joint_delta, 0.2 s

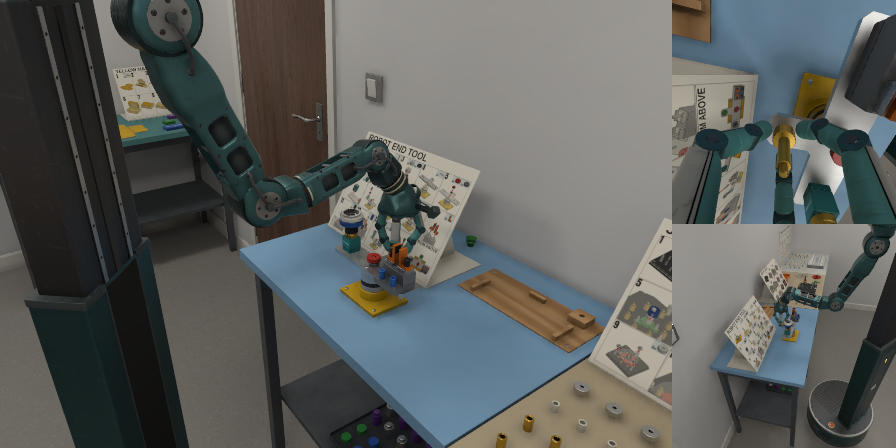R joints -43 16 87 -14 -66 -159, 434 295 957, 0 0 -100, -92 -39 0, 30, tips 0 -23 153, 20 12 153, -20 12 153. Torso joints 844. Base. Camera 436 -755 1529, -12 89 -44, 99 13 -2

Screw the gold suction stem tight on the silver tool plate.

R500500499500500501488t500506500i495497500m505497500 B500500500
